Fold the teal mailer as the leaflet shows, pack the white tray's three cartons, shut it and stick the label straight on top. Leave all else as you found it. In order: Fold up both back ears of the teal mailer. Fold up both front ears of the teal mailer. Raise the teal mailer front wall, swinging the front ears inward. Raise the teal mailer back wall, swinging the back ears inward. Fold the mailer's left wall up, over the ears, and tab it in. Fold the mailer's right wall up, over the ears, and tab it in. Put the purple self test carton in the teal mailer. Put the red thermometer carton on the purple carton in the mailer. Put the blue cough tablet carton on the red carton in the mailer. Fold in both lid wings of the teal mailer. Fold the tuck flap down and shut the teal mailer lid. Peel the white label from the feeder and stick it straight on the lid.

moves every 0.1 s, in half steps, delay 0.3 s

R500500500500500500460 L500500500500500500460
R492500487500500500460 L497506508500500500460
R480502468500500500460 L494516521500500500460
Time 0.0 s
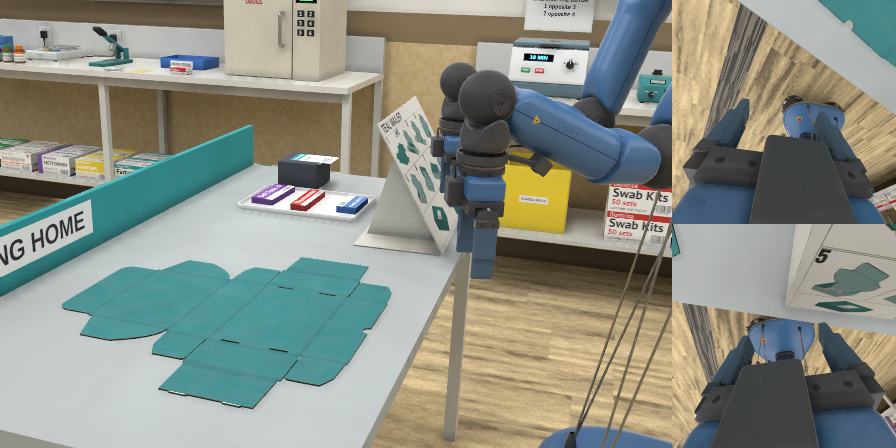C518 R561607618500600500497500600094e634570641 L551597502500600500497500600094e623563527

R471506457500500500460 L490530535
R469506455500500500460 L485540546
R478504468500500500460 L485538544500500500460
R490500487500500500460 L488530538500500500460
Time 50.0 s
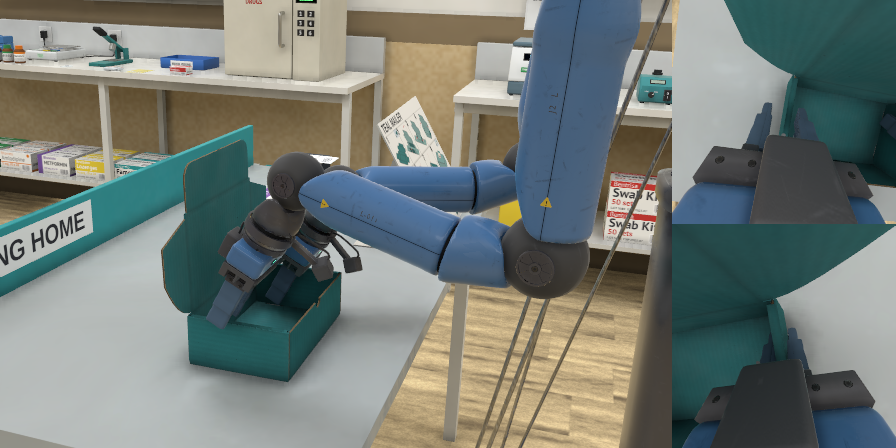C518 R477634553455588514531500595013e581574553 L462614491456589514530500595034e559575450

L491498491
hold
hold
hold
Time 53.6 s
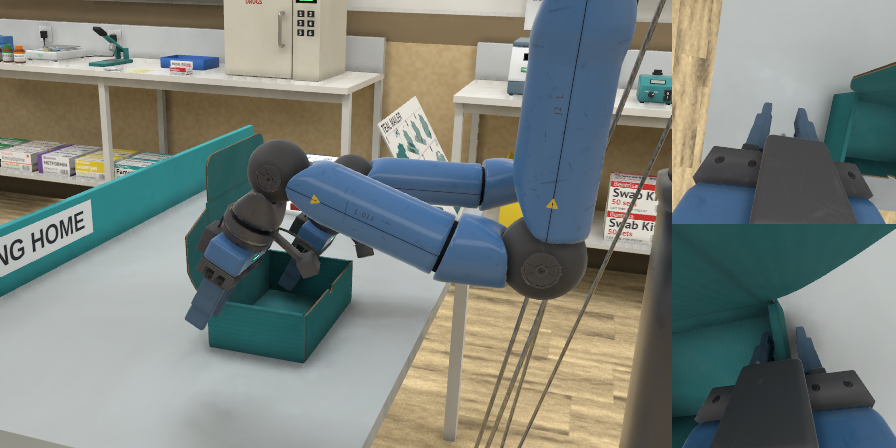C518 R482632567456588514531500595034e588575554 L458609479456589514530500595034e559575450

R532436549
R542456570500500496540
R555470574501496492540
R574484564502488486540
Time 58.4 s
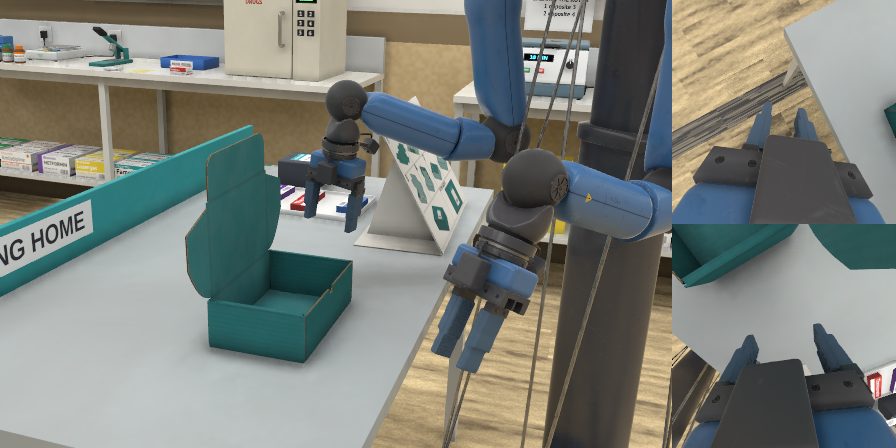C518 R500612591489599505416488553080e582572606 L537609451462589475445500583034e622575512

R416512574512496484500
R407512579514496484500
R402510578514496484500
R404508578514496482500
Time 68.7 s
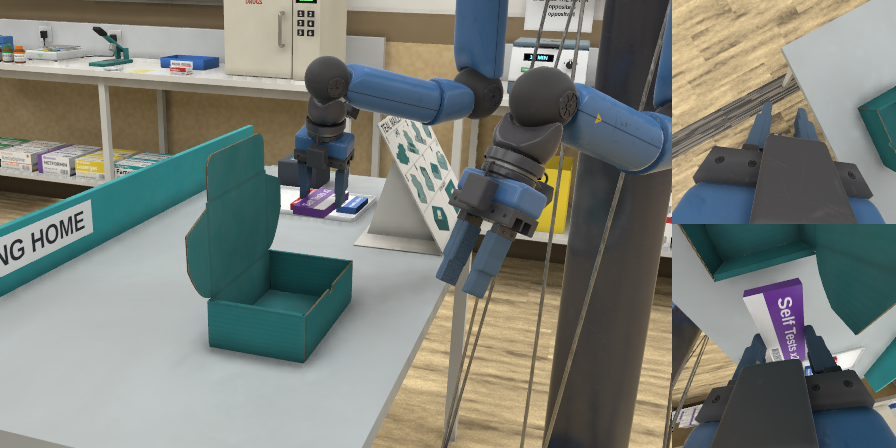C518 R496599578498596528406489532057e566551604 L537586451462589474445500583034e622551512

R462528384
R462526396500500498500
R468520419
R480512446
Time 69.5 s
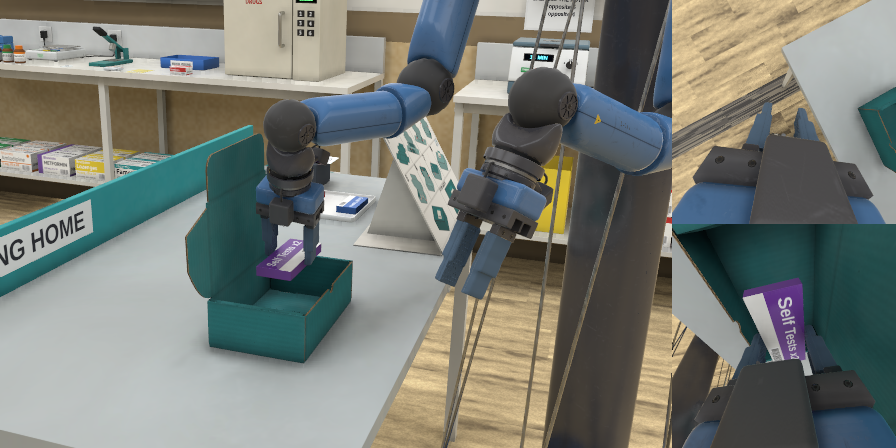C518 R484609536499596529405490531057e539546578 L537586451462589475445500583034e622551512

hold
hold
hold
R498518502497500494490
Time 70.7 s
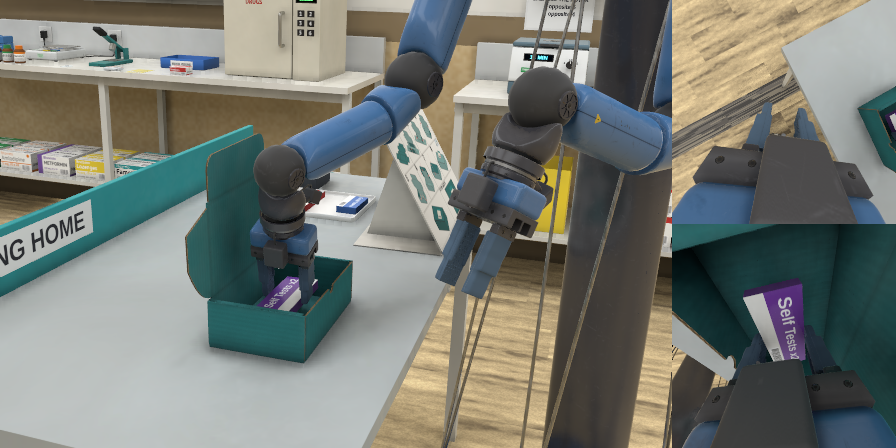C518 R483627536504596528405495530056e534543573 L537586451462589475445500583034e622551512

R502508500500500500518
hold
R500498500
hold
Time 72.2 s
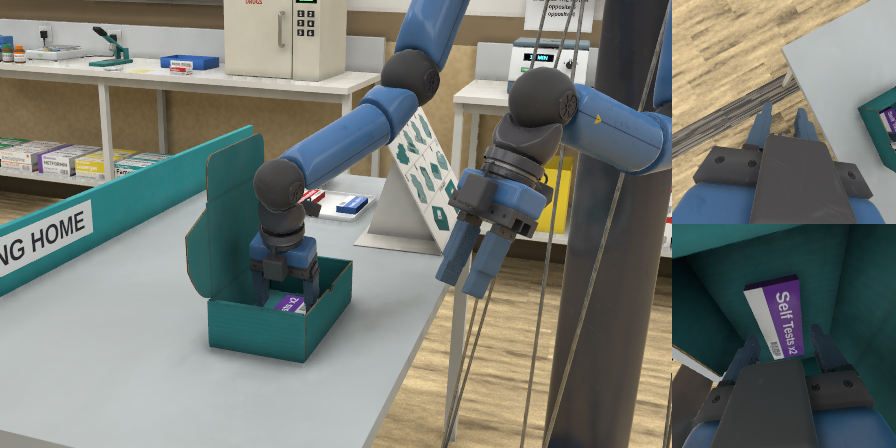C518 R483629536504596527405495531074e532541572 L537586451462589475445500583034e622551512

R530430567498500502500
R541452596
R546466613498500502500
R540472618496500502500
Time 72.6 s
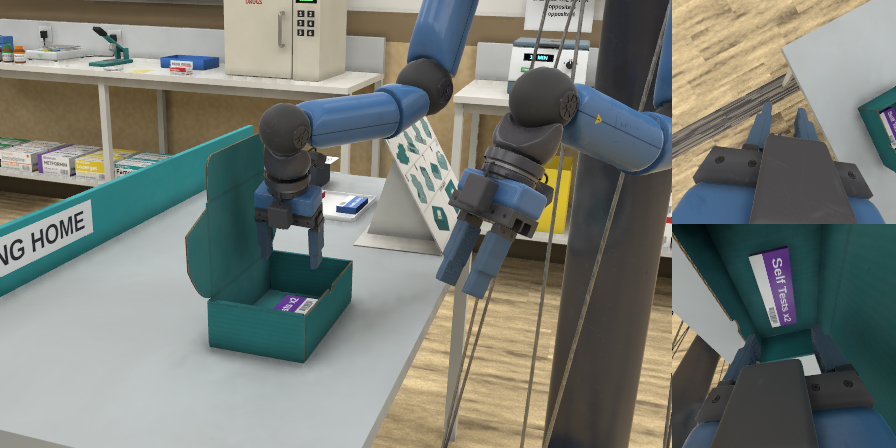C518 R485609541503596526405495530073e539546579 L537586451462589475445500583034e622551512

R534472621496500502500
R524474622498500500500
R514476623498500498500
R503480625498500498500
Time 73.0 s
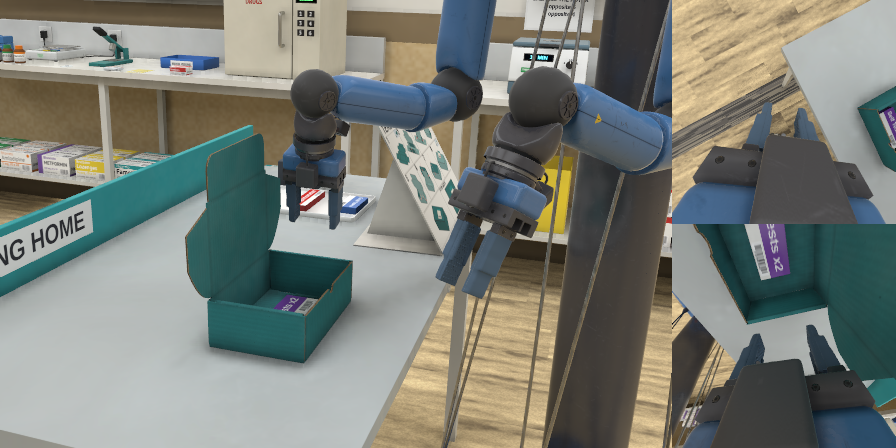C518 R494601565501597523405493531062e556551597 L537586451462589475445500583034e622551512

R493482626498500498500
R487484626498500498500
R480484625498500498500
R477484626498500496500
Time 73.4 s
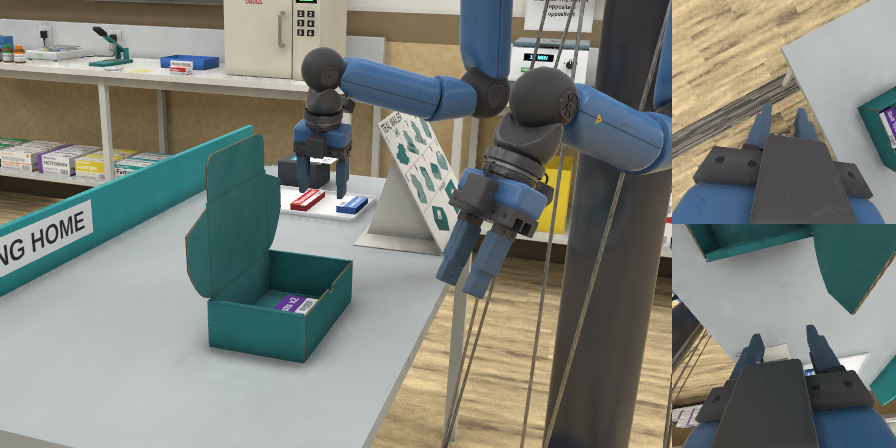C518 R496596592501598520405495531062e570551604 L537586451462589475445500583034e622551512

R472486624500500496500
R472486624500500496500
R472486624498500496500
R475490626497500494500
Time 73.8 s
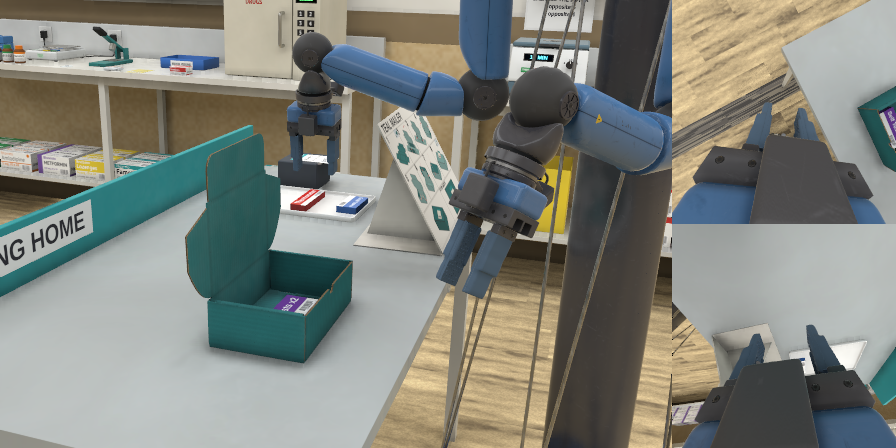C518 R491593619503599516405498531062e568551600 L537586451462589475445500583034e622551512

R475494626
R477500628500500496500
R483510627
R490524624500500498500
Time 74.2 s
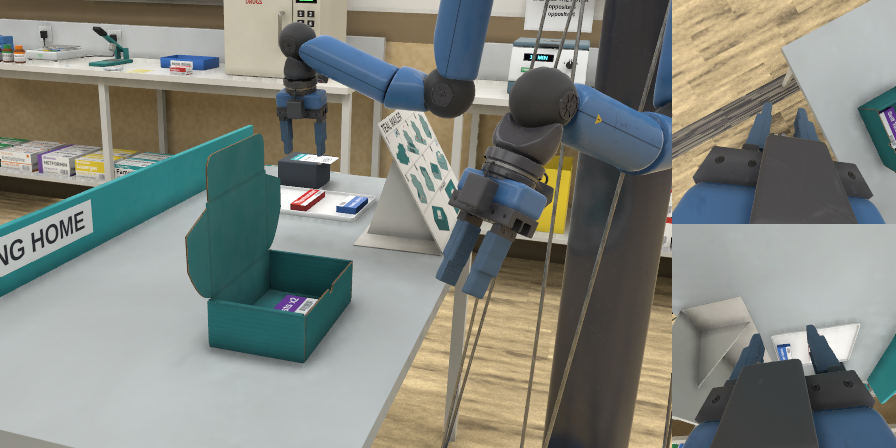C518 R485590646507599513405502531062e554551604 L537586451462589475445500583034e622551512

R496540621
R504554616504500502500
R509566610506500503500
R514576601506500503500
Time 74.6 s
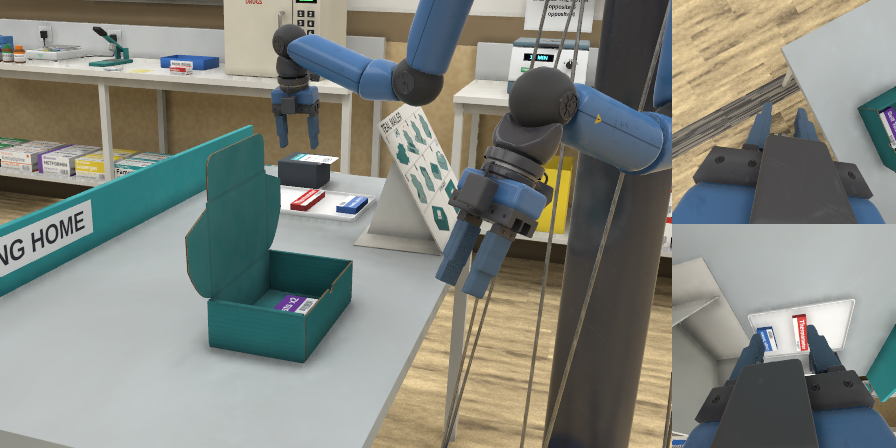C518 R482594673509599512405505531062e540548616 L537586451462589475445500583034e622551512

R517576593506500503500
R517564573506500503500
R512546553
R507526529
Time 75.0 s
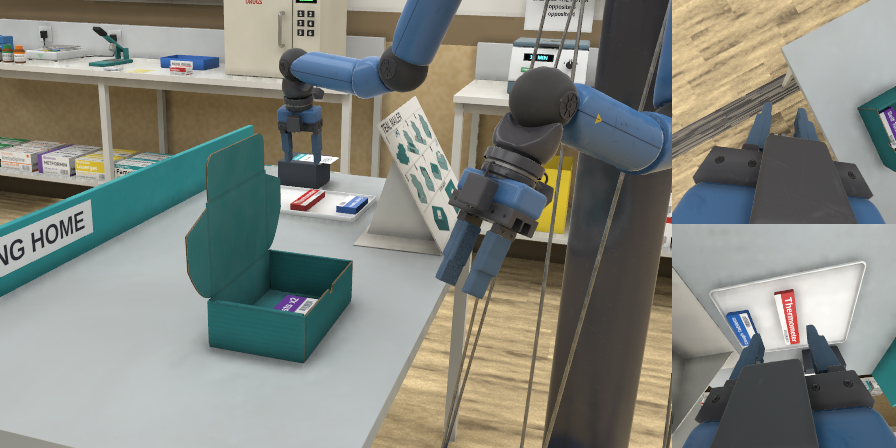C518 R484609697508599515405502531062e534543628 L537586451462589475445500583034e622551512

R503510512502500502500
hold
R502500500
hold
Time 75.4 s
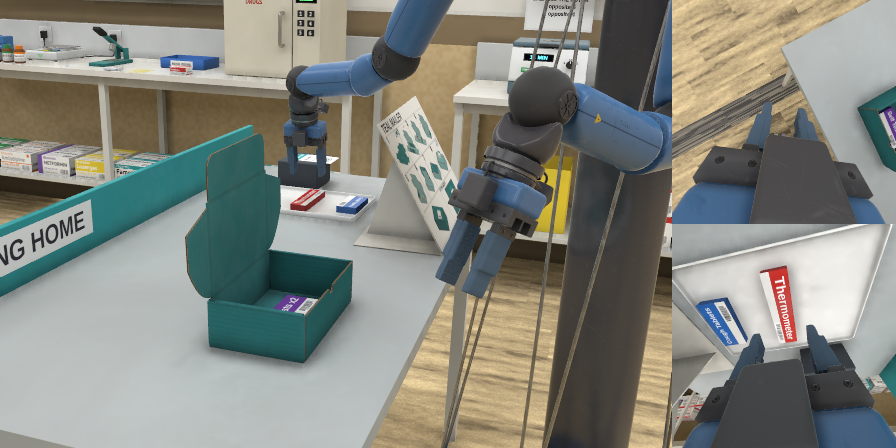C518 R486618706506598517405501531062e531538637 L537586451462589475445500583034e622551512

hold
R500518500
R500536500
R500546502
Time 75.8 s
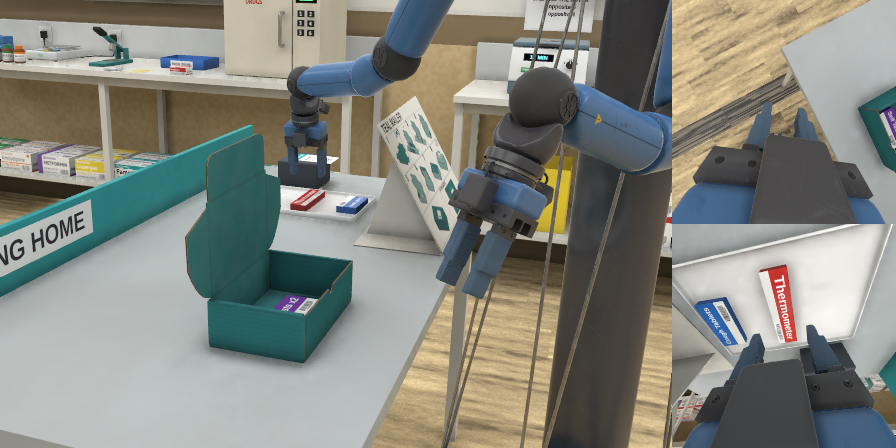C518 R486618707506598518405500531062e531539637 L537586451462589475445500583034e622551512

R500546502
R502540500500502500500
R502534500
R500522500
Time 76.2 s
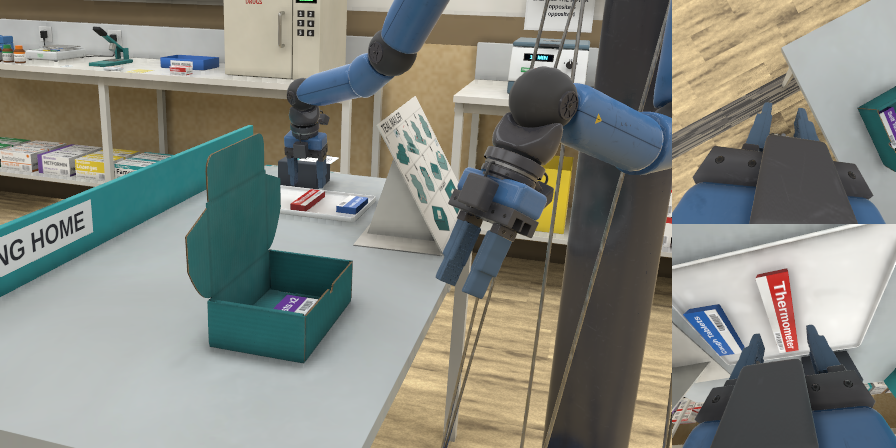C518 R486626707506598518405500531062e529536639 L537586451462589475445500583034e622551512

R500510500
R500504500
hold
hold
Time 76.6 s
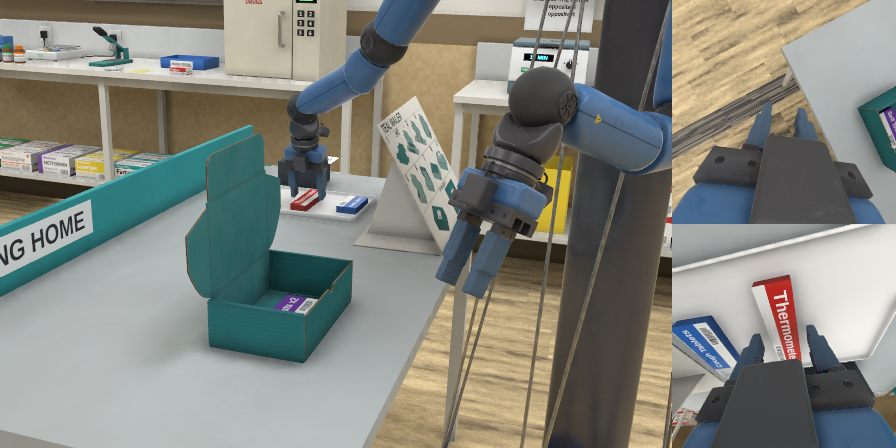C518 R486633707506598518405500532062e525532644 L537586451462589475445500583034e622551512

R500498500500500500496
hold
R500500500
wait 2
R500498500500500500496
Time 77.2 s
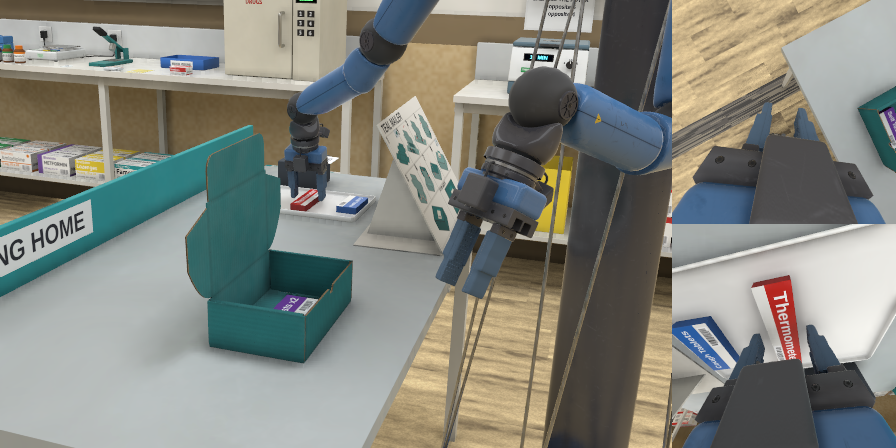C518 R486633707506598518405500532062e525531645 L537586451462589475445500583034e622551512

hold
R500500500500500500496
hold
R500500500500500500496
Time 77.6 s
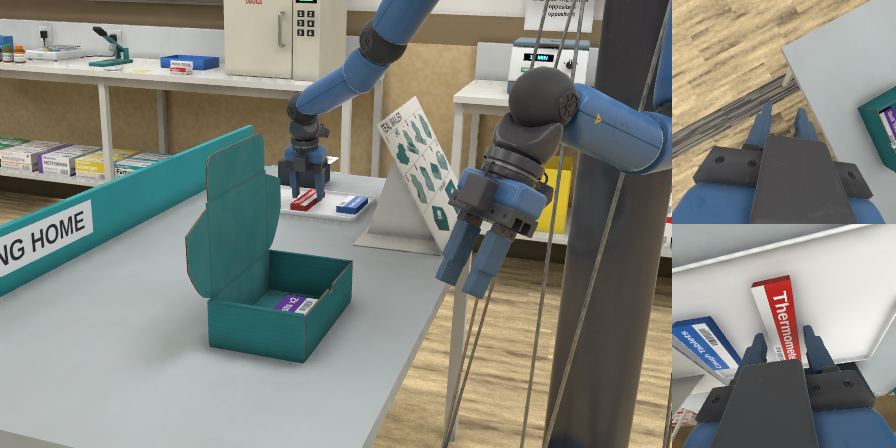C518 R486633707506598518405500532054e525531645 L537586451462589475445500583034e622551512

hold
R500500500500500500496
hold
R500498500500500500496
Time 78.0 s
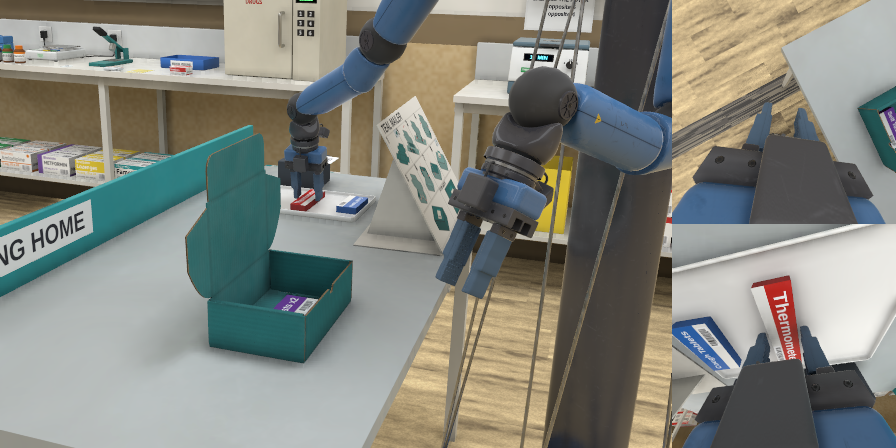C518 R486633707506598518405500532046e525531645 L537586451462589475445500583034e622551512

hold
R500500500500500500496
hold
R500498500500500500496
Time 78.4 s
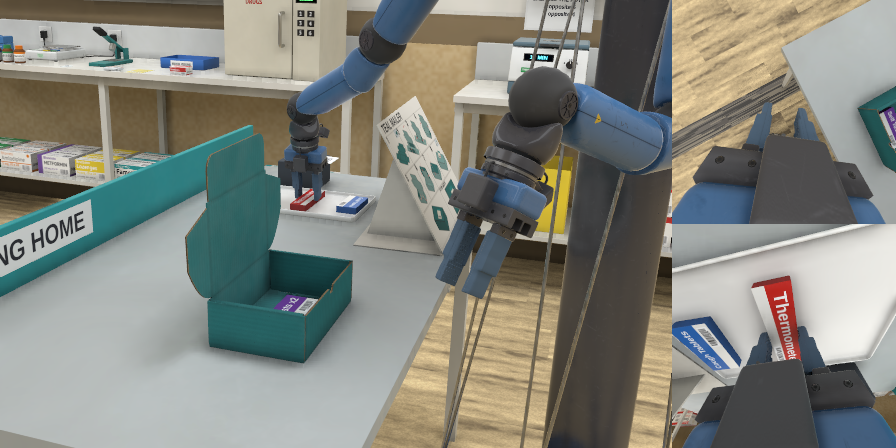C518 R486633707506598518405500532040e525531645 L537586451462589475445500583034e622551512

hold
hold
R500478500500500500505
R500450500
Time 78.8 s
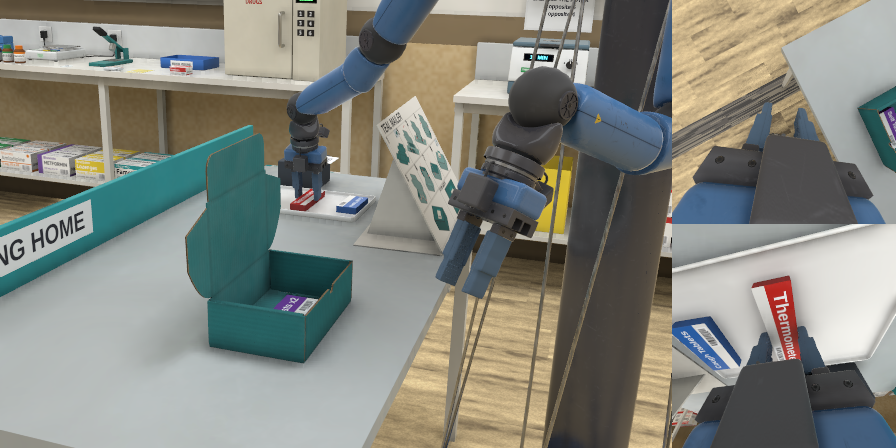C518 R486633707506598518405500532039e525531645 L537586451462589475445500583034e622551512

R502428498
R501412492
R498406464498500498500
R494408434496500498500
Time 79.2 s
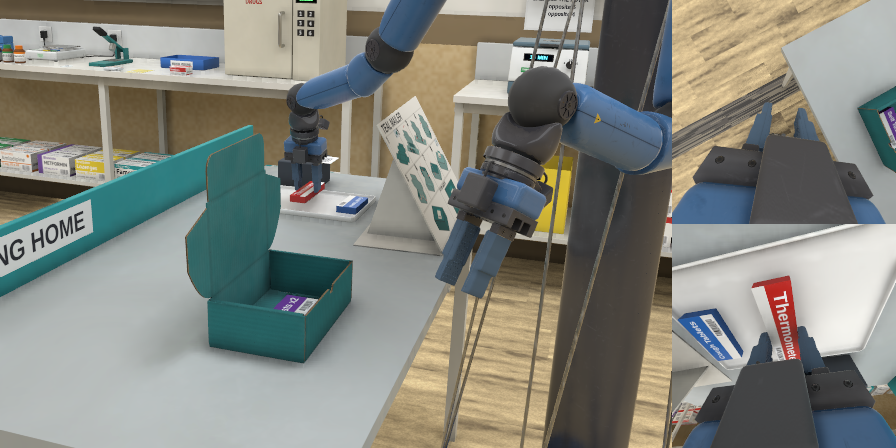C518 R486626707506598518405500532039e528535641 L537586451462589474445500583034e622551512

R492416414494500499500
R493424402492500499500
R498434394492500499500
R501446387494500499500
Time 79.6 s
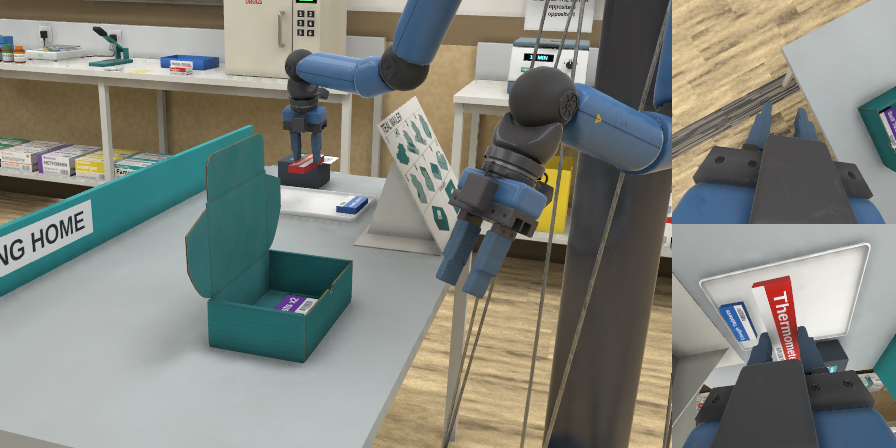C518 R485606697506598516405501532039e535542630 L537586451462589474445500583034e622551512

R506460382
R510474380496500500500
R516488377
R518500377500500502500
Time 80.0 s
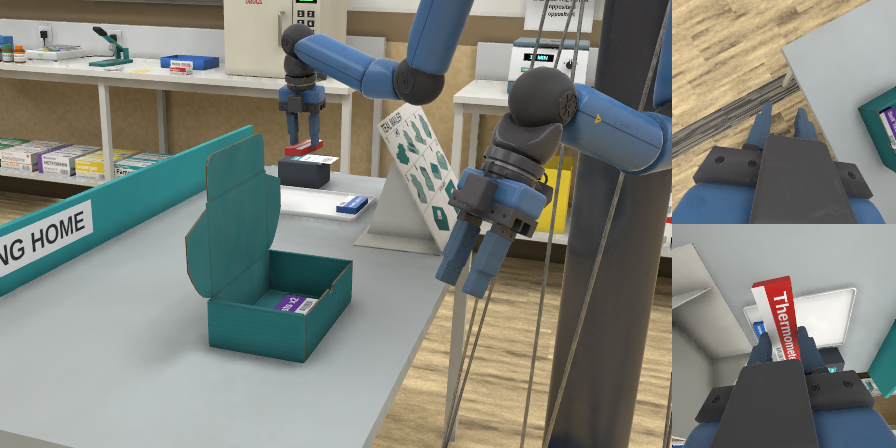C518 R485592673506599512405502532039e541547618 L537586451462589474445500583034e622551512

R520508377
R522512379500500502500
R524516380500500502500
R524518378500500504500
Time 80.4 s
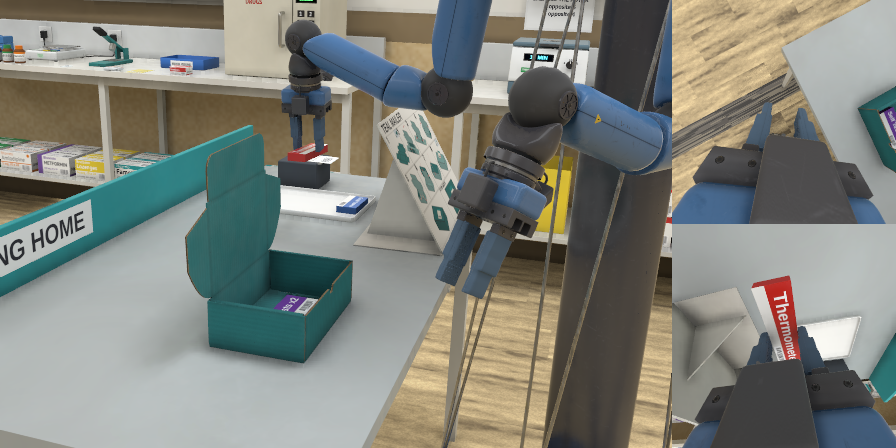C518 R488590646505599513405501532039e553551605 L537586451462589474445500583034e622551512

R524516378
R522516379500500502500
R518516377
R514518378500500500500
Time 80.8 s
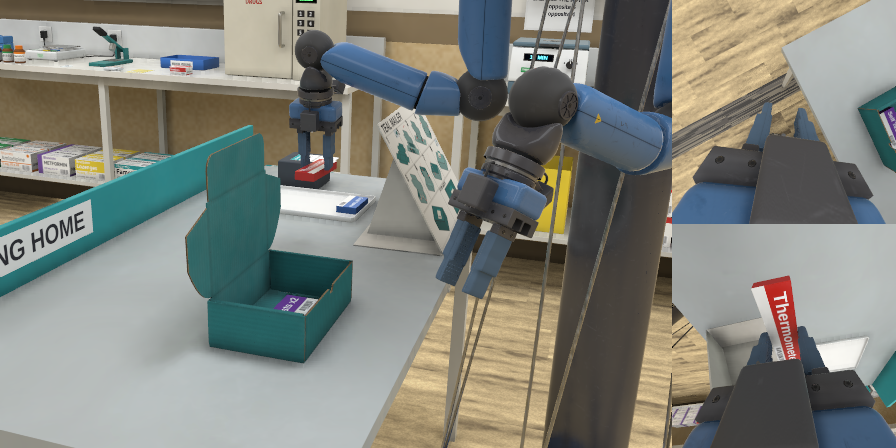C518 R494593619503599514405498531039e568551600 L537586451462589475445500583034e622551512

R508518376500500500500
R499518375
R491522376500500498500
R484524379
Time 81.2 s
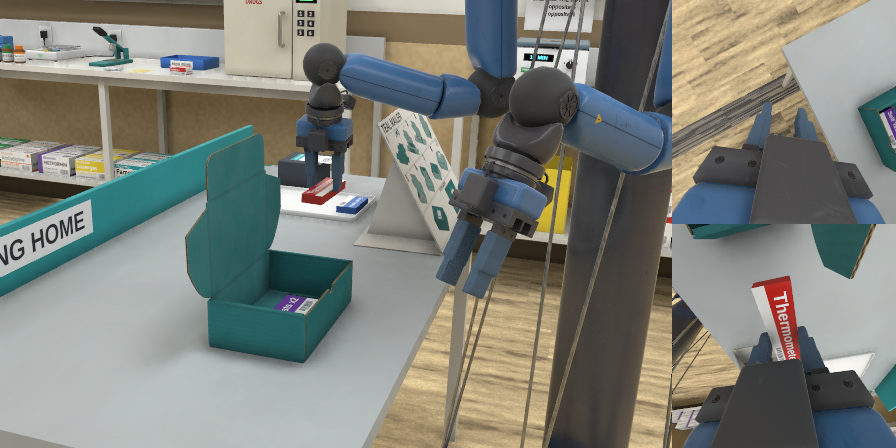C518 R497597593502599516405497531039e573550603 L537586451462589475445500583034e622551512

R474526380500500498500
R466526381500500498500
R460526384500500498500
R457526392500500496500
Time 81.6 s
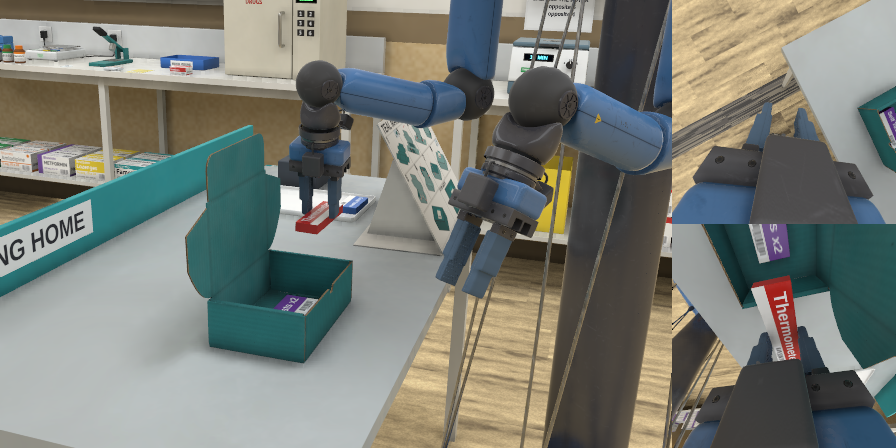C518 R495602566503599517405497531039e562551601 L537586451462589474445500583034e622551512

R462520414
R471512441500500498500
R484506466
R492502487
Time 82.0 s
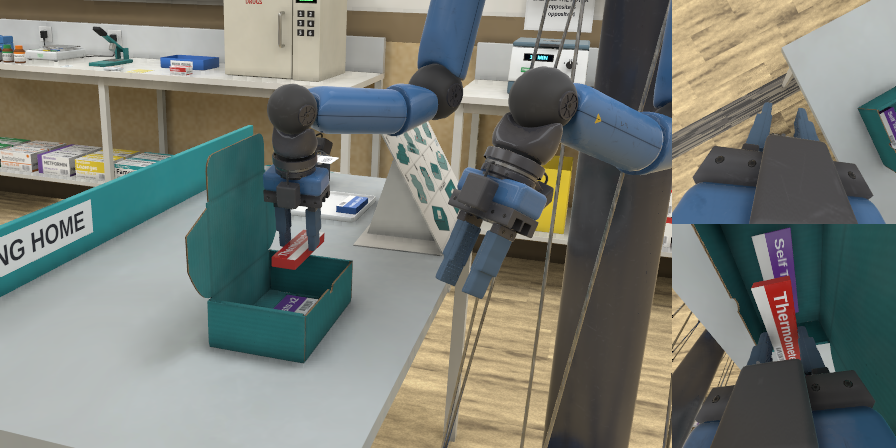C518 R486607542505598518405500531039e545549587 L537586451462589475445500583034e622551512

R498500496
hold
hold
hold
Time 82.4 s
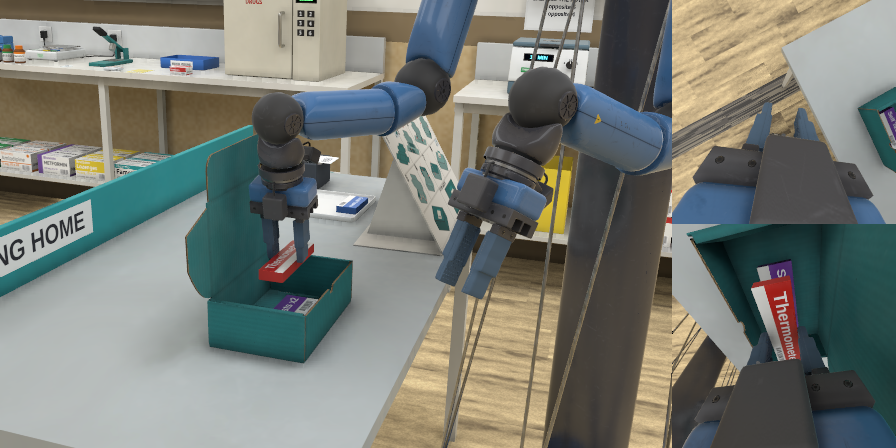C518 R483609536506598518405500531039e538546580 L537586451462589475445500583034e622551512

R500526500500500500490
R500554500
R500570500
R500572500
R500560500
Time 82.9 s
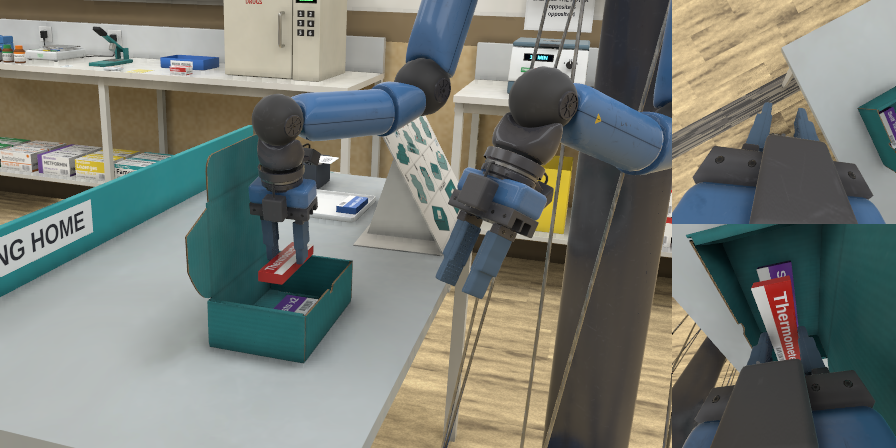C518 R483611536506598518405500531039e538546580 L537586451462589475445500583034e622551512

R500542500
R500522500
R500506500500500500518
hold
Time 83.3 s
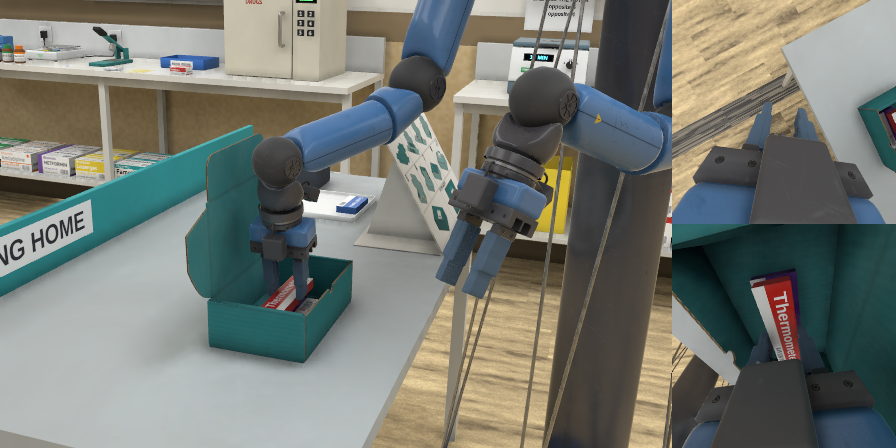C518 R483626536506598518405500531038e536544577 L537586451462589475445500583034e622551512

hold
hold
hold
hold
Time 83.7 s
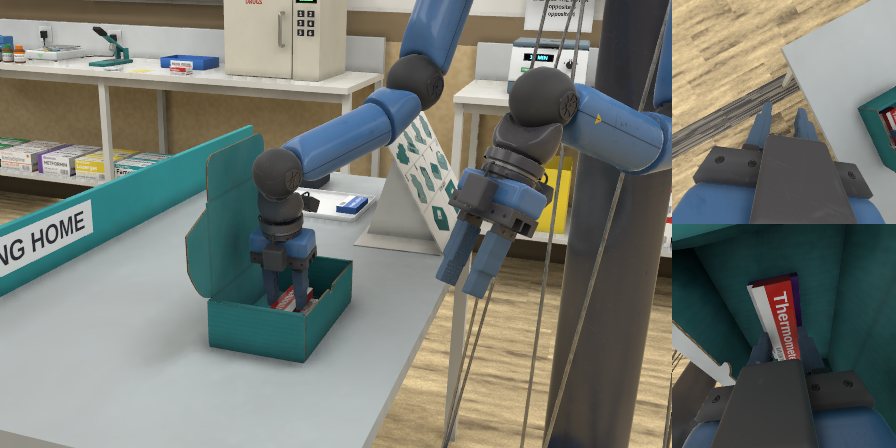C518 R483629536506598518405500531038e535544576 L537586451462589475445500583034e622551512

hold
hold
R500468500
R500434502500500500516
R503412506
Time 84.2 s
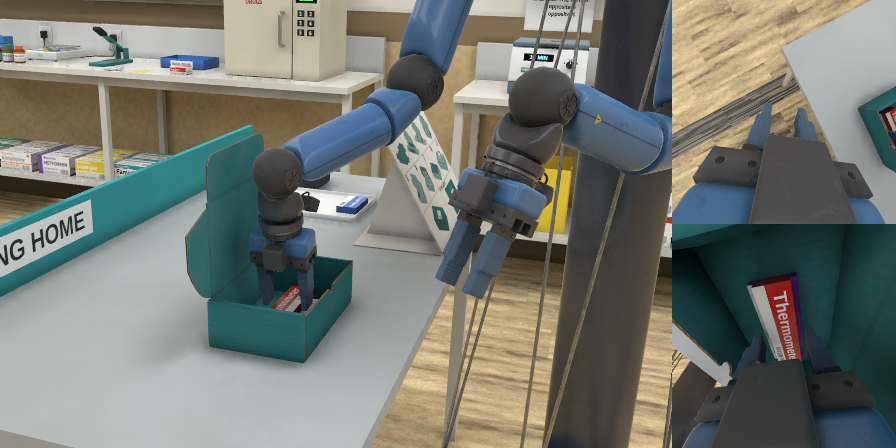C518 R483629536506598518405500531056e535544576 L537586451462589475445500583034e622551512

R510404519
R529422555498502502500
R545452593496502502500
R552466613494502503500
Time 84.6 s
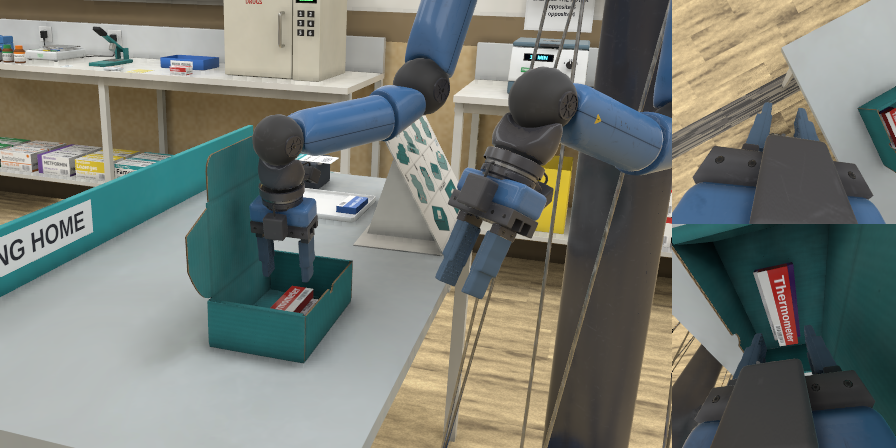C518 R483614537506598517405500531060e538546580 L537586451462589475445500583034e622551512

R546468619494500503500
R539472622494500503500
R529476624494502501500
R519482627494502499500
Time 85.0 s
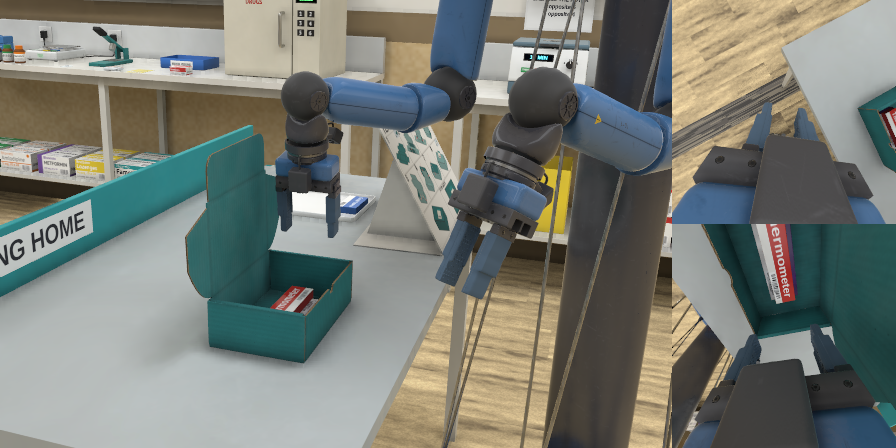C518 R493603557504599513405499532072e552551594 L537586451462589475445500583034e622551512

R509486628496500498500
R499490629496500500500
R495492629496502498500
R493494630496502498500
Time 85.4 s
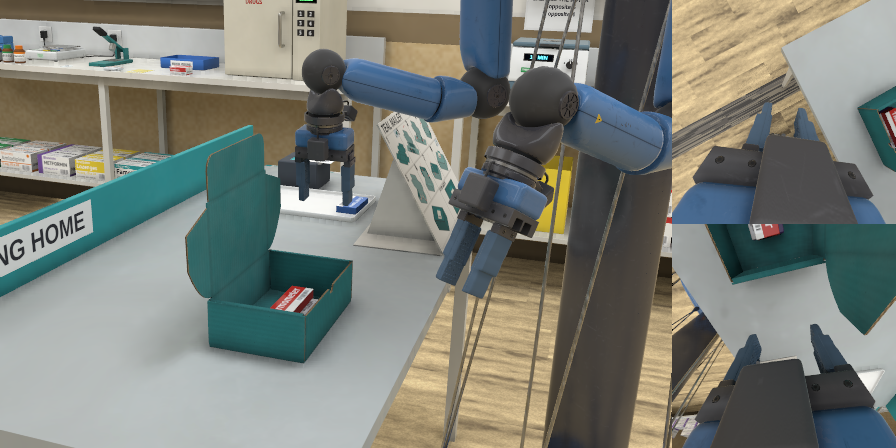C518 R498598585503600507405501532072e570551604 L537586451462589475445500583034e622551512

R491498630494500501500
R493498632494500501500
R497496631496502500500
R503496631494502501500
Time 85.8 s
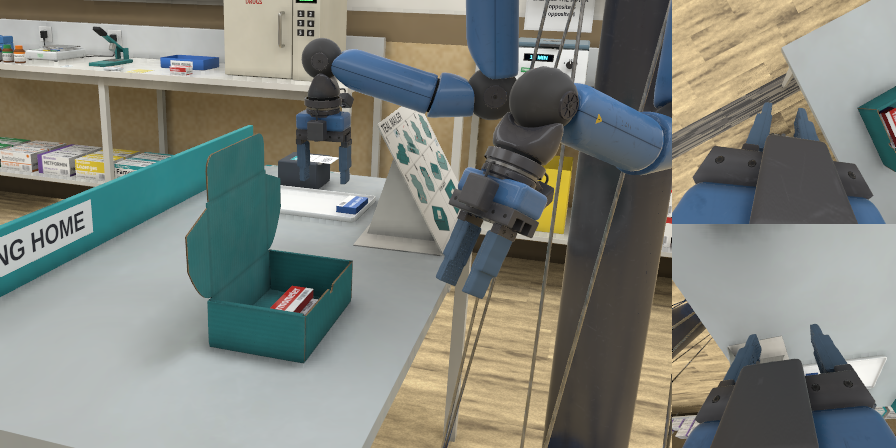C518 R497596613504600502406503533072e573551600 L537586451462589475445500583034e622551512

R509498630494500501500
R515500631494500503500
R519504631492500503500
R521508628490502501500
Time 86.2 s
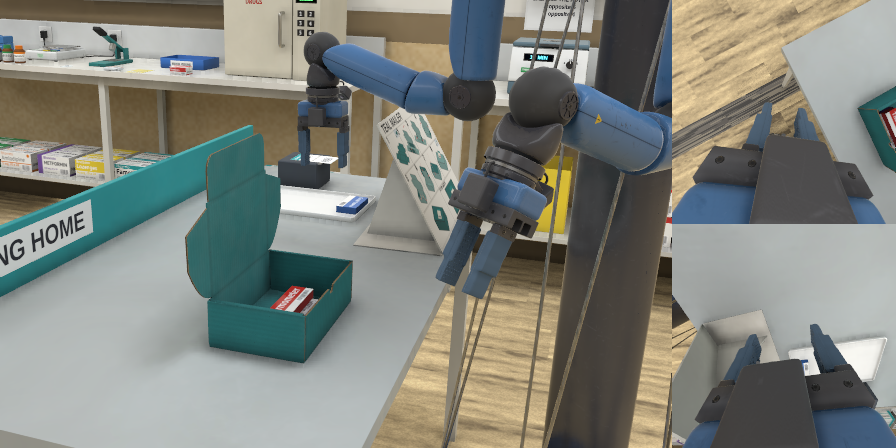C518 R496596641503600496406504534072e562551600 L537586451462589475445500583034e622551512

R525516626490502499500
R528528622490500497500
R534542615488500497500
R540562600490502497500
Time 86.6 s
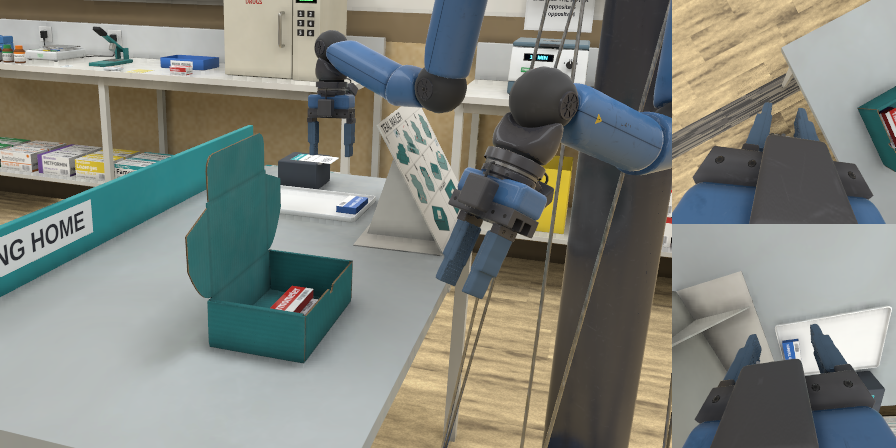C518 R500597669502599488406506534072e551550612 L537586451462589475445500583034e622551512

R544576583492502499500
R541568556494500499500
R530552533
R518532516
